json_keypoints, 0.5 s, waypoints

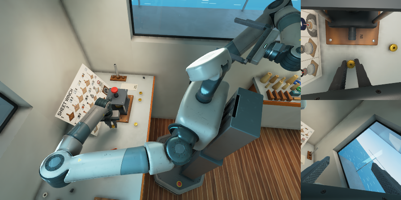R 56 -266 1406, 95 -30 -8, -17 -72 67, 128. L 500 173 872, 1 0 -100, -86 -52 0, 24. Base. Camera 86 430 1783, 26 -50 -82, -89 -45 0
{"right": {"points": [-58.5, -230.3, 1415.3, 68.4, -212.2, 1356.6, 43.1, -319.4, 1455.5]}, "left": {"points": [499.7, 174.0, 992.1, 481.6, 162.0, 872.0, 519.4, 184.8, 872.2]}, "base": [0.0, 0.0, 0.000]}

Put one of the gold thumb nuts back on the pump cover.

{"right": {"points": [-58.6, -231.0, 1415.2, 68.2, -212.8, 1356.5, 43.0, -320.0, 1455.4]}, "left": {"points": [544.8, 130.1, 1121.9, 542.3, 120.2, 1001.9, 546.9, 139.6, 1001.8]}, "base": [0.0, -0.1, 0.000]}
